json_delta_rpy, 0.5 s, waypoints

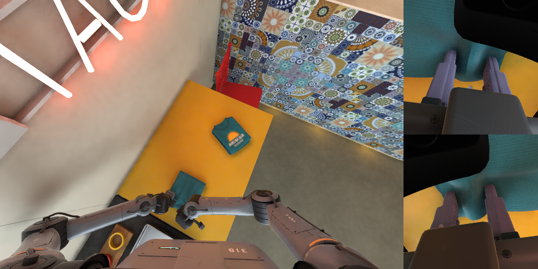R 78 66 820, 5 -2 -100, 91 -42 5, 35. L 129 178 821, 4 -2 -100, -90 42 -5, 36. Base. Camera 212 2 1766, 31 1 -95, 3 -100 0

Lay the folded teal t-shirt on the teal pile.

{"right": {"position": {"x": 3.8, "y": -3.7, "z": -1.8}, "grip": 0.25}, "left": {"position": {"x": 4.3, "y": -1.5, "z": -0.8}, "rotation": {"roll": 0.0, "pitch": -0.3, "yaw": 0.5}, "grip": 0.21}, "base": {"forward": 0.0, "left": -0.1, "turn_left": 0.0}}
